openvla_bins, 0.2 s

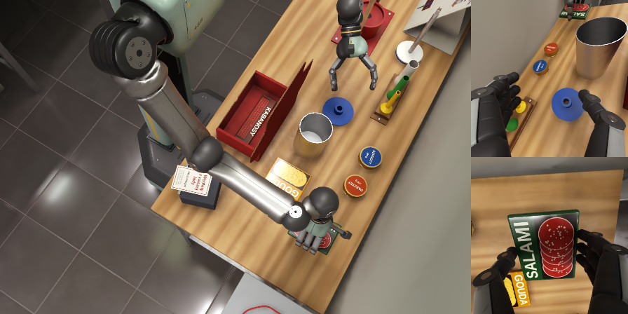R 235 217 1298, 8 45 89, -52 78 -35, 97, tips 0 -62 145, 23 52 147, 0 52 146, -23 52 146. L 366 -223 1368, 12 95 29, -93 1 36, 97, tips 0 58 145, 23 -56 147, 0 -56 147, -23 -57 147. Base. Camera 2142, 1 -33 -95

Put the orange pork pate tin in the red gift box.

127 128 127 128 128 128 165 128 127 128 128 128 128 128 128 128 128 129 128 138 165 114 140 123 129 197 128 128 128 128 128 128 128 128 128 128 128 128 128 128 128
